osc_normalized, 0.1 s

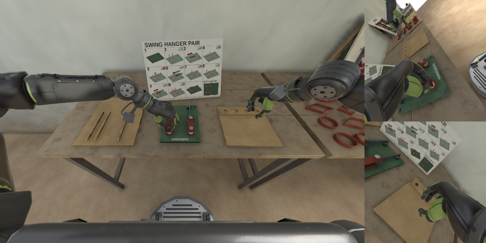R 435 -287 120, 0 -1 -100, 97 25 -1, 24, tips 15 27 124, 24 66 125, 6 66 125, -10 40 66, -21 39 59. L 411 59 53, 1 -4 -100, -8 100 -4, 8, tips 16 -36 124, 23 -58 125, 7 -61 125, -10 -42 58, -22 -41 52. Base. Head 0 50. Camera 98 0 463, 64 0 -77, 0 -100 0

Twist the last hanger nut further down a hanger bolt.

[0.000, 0.000, 0.000, 0.000, 0.000, 0.000, 0.50, 0.000, 0.000, 0.000, 0.000, 0.000, 0.000, 0.000, 0.000, 0.000, 0.000, 0.000, 0.000, 0.000, 0.000, 0.000, 0.003, 0.002, 0.002, -0.002, -0.003, -0.274, 0.91, 0.000, 0.000, 0.000, 0.000, 0.000, 0.000, 0.000, -0.005, 0.006, 0.000, 0.000, 0.000, 0.000, 0.000, 0.000, 0.000, 0.000, 0.000, 0.000, 0.000]
